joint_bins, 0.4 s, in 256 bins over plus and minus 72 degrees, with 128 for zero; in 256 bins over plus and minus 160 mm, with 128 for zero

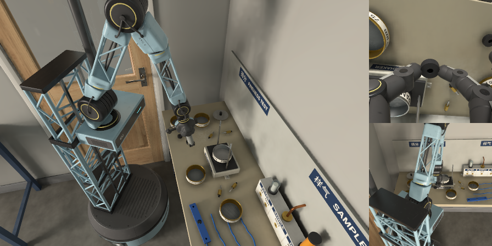R joints 3 24 17 144 -20 6 -92, 466 114 135, 11 11 -99, -57 82 3, 22, tips 0 -25 175, 30 95 176, 0 21 178, -30 94 176. Torso joints 568. Base. Camera 689 -664 1093, -21 67 -71, 96 28 -2

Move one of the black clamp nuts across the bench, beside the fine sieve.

108 148 106 128 126 105 131 13 128 129 128 128 127 128 128 127 128 128 128 128 128 128 128 128
